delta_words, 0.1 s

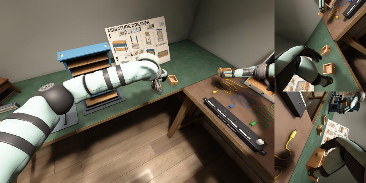R 489 412 474, 4 71 71, -100 -1 7, 54, tips 12 7 104, 17 73 105, 4 74 105. L 101 400 402, -7 97 23, -76 10 -65, 54, tips 13 -8 104, 18 -74 106, 4 -75 105. Base. Camera 522, 0 75 66, 100 0 0

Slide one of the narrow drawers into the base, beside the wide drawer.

R right 0 close 15t500517498i500490499m500493499 L right 8 down 23 away 30 tipaway 4 cw 16 tipleft 4 open 2t500503500i500501500m500502500 B500500500
